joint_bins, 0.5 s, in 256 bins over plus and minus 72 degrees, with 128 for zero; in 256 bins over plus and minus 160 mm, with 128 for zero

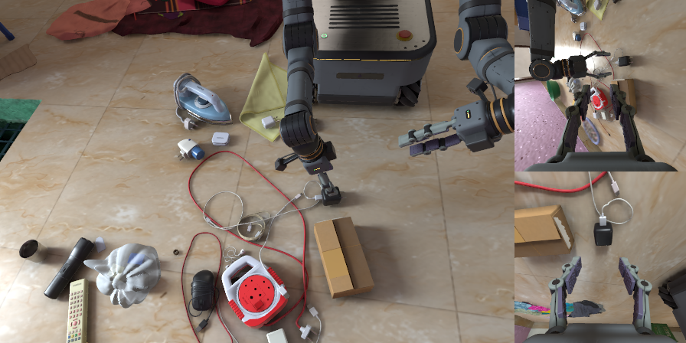R joints 39 -8 60 14 -101 -94, 586 -69 134, -7 34 -94, -98 -20 0, 66. L joints 48 6 67 57 -112 22, 599 94 316, -7 -75 -66, -8 67 -74, 34. Torso joints 16. Camera 1070 -85 915, -52 -19 -83, -17 98 -12

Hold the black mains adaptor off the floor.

done
